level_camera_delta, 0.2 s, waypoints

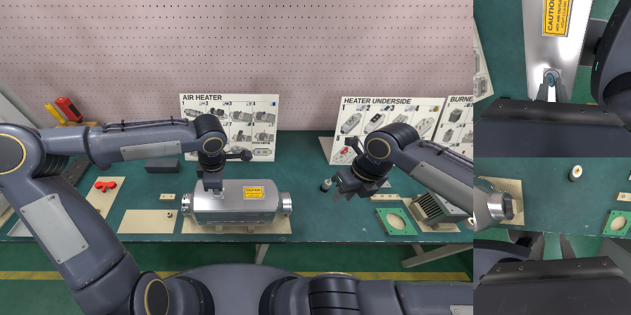R 309 486 270, 0 100 0, 99 0 17, 30. L -61 496 307, 0 100 0, 1 0 -100, 12. Base. Head 0 49. Camera 678, 0 75 66, 100 0 0

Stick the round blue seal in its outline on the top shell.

R500500500 L500500500500500500500 B500500500 E500500
